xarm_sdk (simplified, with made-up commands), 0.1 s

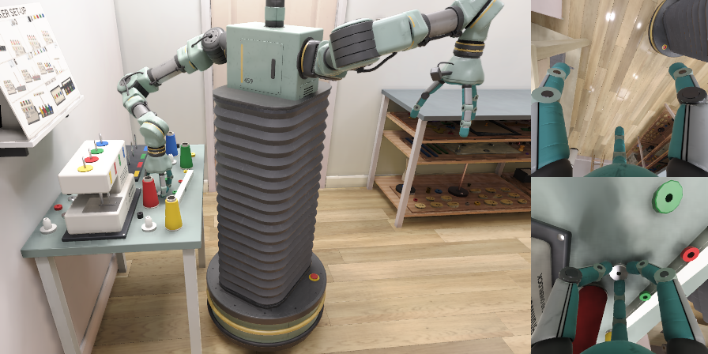R 333 -263 14, 0 0 -100, -49 87 0, 24, tips 0 -21 146, 17 10 146, -17 10 146. L 164 587 417, 0 0 -100, 0 -100 0, 142, tips 0 82 147, 71 -41 147, -71 -41 147. Base. Camera 1150 662 698, -76 -46 -46, -53 85 3
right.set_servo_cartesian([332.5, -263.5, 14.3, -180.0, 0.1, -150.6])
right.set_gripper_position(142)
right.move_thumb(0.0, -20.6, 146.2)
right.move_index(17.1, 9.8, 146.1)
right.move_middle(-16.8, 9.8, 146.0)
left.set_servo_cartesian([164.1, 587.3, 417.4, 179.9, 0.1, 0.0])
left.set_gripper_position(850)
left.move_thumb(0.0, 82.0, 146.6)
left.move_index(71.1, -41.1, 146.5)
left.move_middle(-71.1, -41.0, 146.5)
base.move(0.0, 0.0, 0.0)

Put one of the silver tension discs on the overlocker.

right.set_servo_cartesian([331.4, -262.5, 37.2, -179.5, 0.1, -149.6])
right.set_gripper_position(55)
right.move_thumb(0.0, -15.3, 144.4)
right.move_index(10.5, 6.4, 143.0)
right.move_middle(-10.8, 6.2, 143.2)
left.set_servo_cartesian([164.1, 587.1, 417.5, 179.8, 0.1, 0.0])
base.move(-0.1, 0.0, 0.0)
